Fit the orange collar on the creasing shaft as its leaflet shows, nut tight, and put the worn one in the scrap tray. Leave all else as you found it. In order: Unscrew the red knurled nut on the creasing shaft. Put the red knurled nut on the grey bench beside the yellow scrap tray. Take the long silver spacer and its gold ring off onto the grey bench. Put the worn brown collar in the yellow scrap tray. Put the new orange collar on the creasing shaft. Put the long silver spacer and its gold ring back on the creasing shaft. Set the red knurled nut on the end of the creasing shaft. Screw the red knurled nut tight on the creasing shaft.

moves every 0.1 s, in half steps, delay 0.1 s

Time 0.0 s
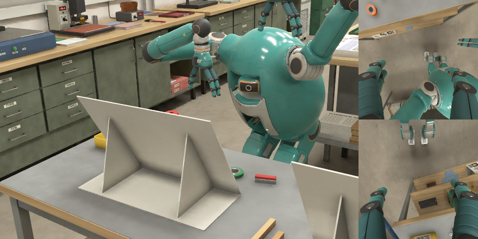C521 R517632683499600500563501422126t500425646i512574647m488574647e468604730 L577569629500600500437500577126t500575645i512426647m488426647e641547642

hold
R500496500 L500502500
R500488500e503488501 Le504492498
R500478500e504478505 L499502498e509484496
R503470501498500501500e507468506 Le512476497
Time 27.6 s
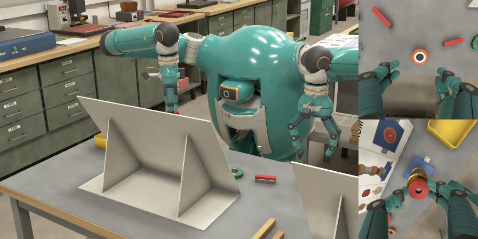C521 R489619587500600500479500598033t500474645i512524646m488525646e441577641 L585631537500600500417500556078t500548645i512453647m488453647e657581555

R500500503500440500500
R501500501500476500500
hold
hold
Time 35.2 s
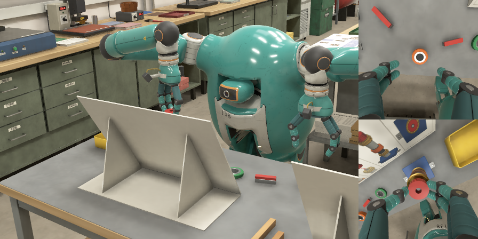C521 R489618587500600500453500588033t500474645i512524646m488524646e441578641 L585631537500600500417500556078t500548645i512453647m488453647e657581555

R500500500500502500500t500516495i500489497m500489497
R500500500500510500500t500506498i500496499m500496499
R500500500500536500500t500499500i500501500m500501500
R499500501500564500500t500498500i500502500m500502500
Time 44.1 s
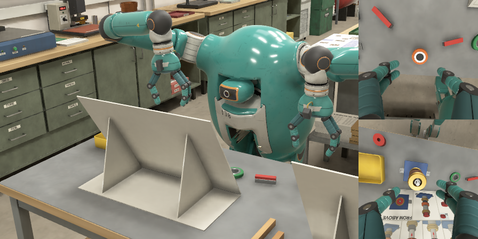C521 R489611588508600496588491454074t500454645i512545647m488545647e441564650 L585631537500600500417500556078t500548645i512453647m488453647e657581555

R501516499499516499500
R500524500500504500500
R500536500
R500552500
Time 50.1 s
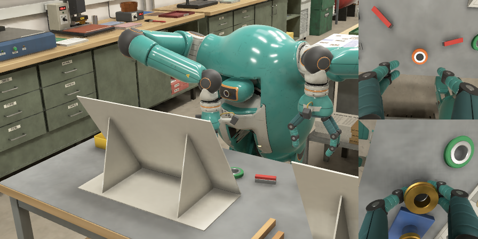C521 R518654577499600490492490401036t500473645i512526646m488526646e460572622 L585631537500600500417500556078t500548645i512453647m488453647e657581555

Rt500482500i500518500m500518500
Rt500485500
Ri500509500m500509500
Rt500497501
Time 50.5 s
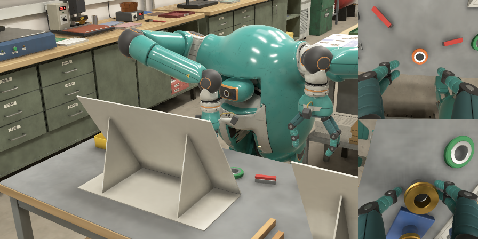C521 R518654577499600490492490401068t500456645i512542646m488542646e460572622 L585631537500600500417500556078t500548645i512453647m488453647e657581555

hold
R500498500
R500484500
R500464500
R500434500
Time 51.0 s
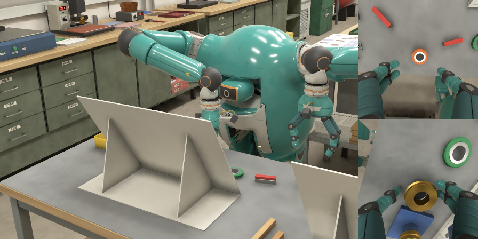C521 R518652577499600490491490401072t500455646i512544646m488544646e460572622 L585631537500600500417500556078t500548645i512453647m488453647e657581555

R500412500500498500500
R500398500501490501500e501446523
R499392501503480500500e504448523
R493392502504460501500e497460524
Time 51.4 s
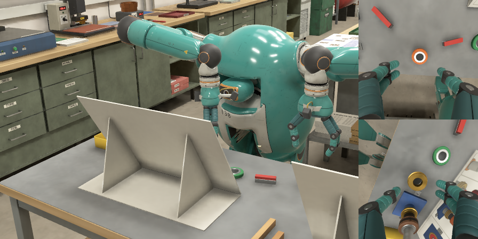C521 R518629577500600491499491400072t500455646i512544646m488544646e459560627 L585631537500600500417500556078t500548645i512453647m488453647e657581555

R480400506507440501500e491472524
R452420513507432501500
R424440523506430503500
R405468529506430505500
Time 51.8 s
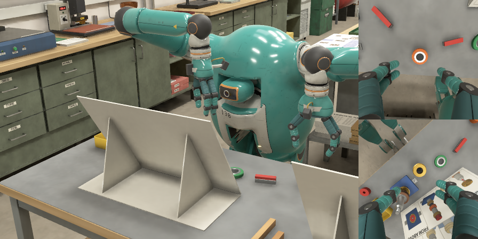C521 R511612579502600495540495408072t500455646i512544646m488544646e457556632 L585631537500600500417500556078t500548645i512453647m488453647e657581555

R402494532506432505500
R415524527504440504500
R434550521504452504500e463534534
R465572511502472504500e477532516
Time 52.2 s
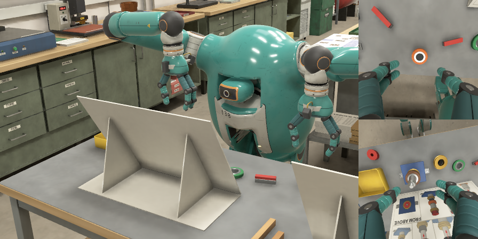C521 R492613586501600499577499436072t500455646i512544646m488544646e445561643 L585631537500600500417500556078t500548645i512453647m488453647e657581555

R489582503e487536499
R500584500500498500500e490540493
R501572499e493530496
R501556501
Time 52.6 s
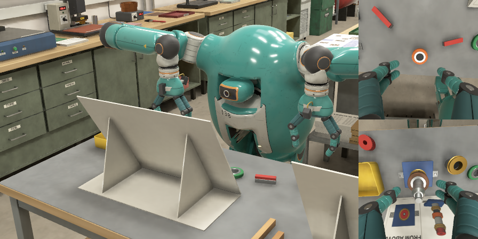C521 R489630587500600500582500443072t500455646i512544646m488544646e441569644 L585631537500600500417500556078t500548645i512453647m488453647e657581555

R500536500
R500522500
R500514500
hold
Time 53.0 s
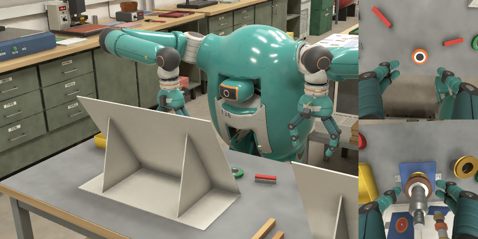C521 R489638587500600500582500443072t500455646i512544646m488544646e441573644 L585631537500600500417500556078t500548645i512453647m488453647e657581555

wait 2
Rt500508500i500491500m500491500
Rt500512500i500488500m500488500
Rt500512500i500488500m500488500
Rt500503500i500498500m500498500
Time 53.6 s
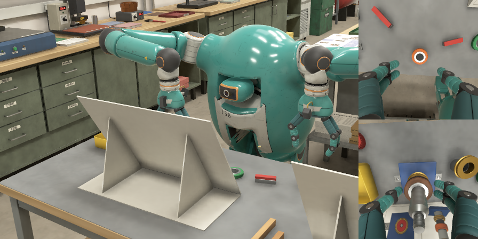C521 R489638587500600500582500443059t500461646i512538646m488538646e441574644 L585631537500600500417500556078t500548645i512453647m488453647e657581555

Rt500508498i500495499m500495499
Rt500520494i500486497m500486497
Rt500531489i500476494m500476494
Rt500531488i500476493m500476493
R501490499t500533487i500473492m500474492
R500476500
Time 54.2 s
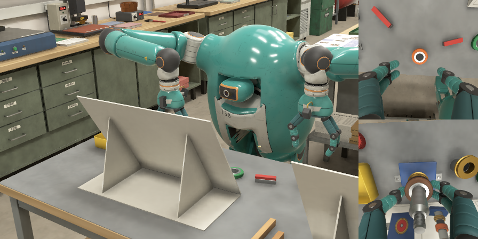C521 R489638587500600500582500443047t500468645i512532646m488531646e441574644 L585631537500600500417500556078t500548645i512453647m488453647e657581555

R500456500
R501438501t500533488
R501426499
R501424499
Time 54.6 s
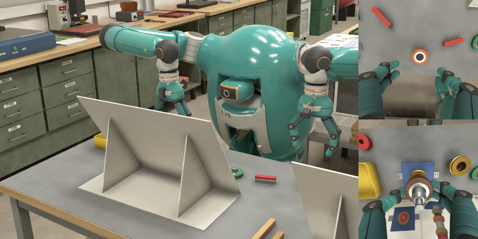C521 R489627587500600499582500443046t500468645i512532646m488531646e441568645 L585631537500600500417500556078t500548645i512453647m488453647e657581555

R497424503
R489424509e508460515
R467442524
R439470542
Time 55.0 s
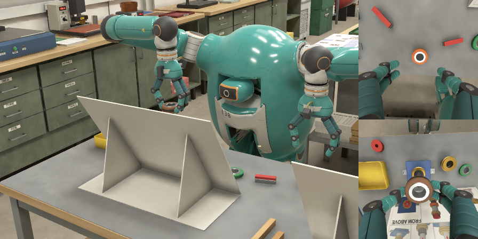C521 R488613588500600500582500443046t500468645i512532646m488531646e443563647 L585631537500600500417500556078t500548645i512453647m488453647e657581555

R418492555
R413498558
R412500560501502501500
R413500558e482504587
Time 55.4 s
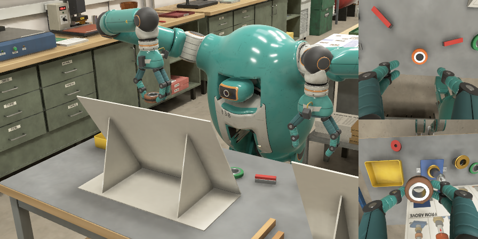C521 R472609598501600499582499443046t500468645i512532646m488531646e436563663 L585631537500600500417500556078t500548645i512453647m488453647e657581555

R414500557
R414502557
R421520552
R434548545500502500500
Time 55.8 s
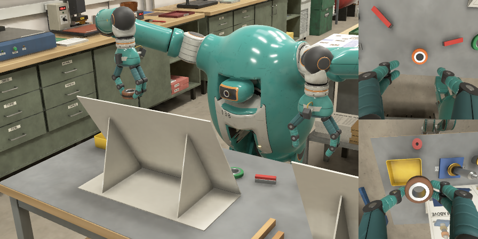C521 R453610611500600500582500442046t500468645i512532646m488531646e432565681 L585631537500600500417500556078t500548645i512453647m488453647e657581555

R456574530
R479592513
R494592503e496518507
R500582500
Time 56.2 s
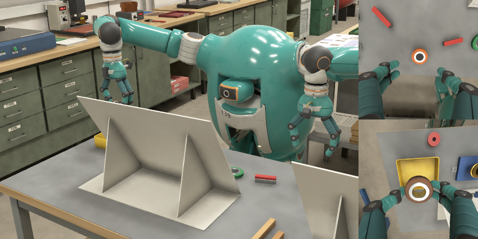C521 R443624618501600500581499441046t500468645i512532646m488531646e431570691 L585631537500600500417500556078t500548645i512453647m488453647e657581555

R501560501
R501540501
R500522500
R500514500
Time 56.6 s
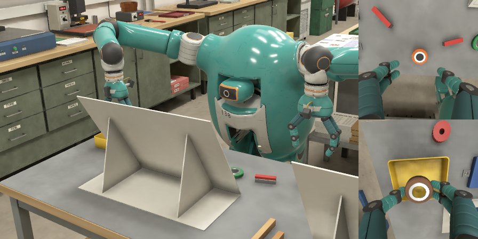C521 R443638618500600500581500441046t500468645i512532646m488531646e430573691 L585631537500600500417500556078t500548645i512453647m488453647e657581555

R501506499
hold
R500500500
hold
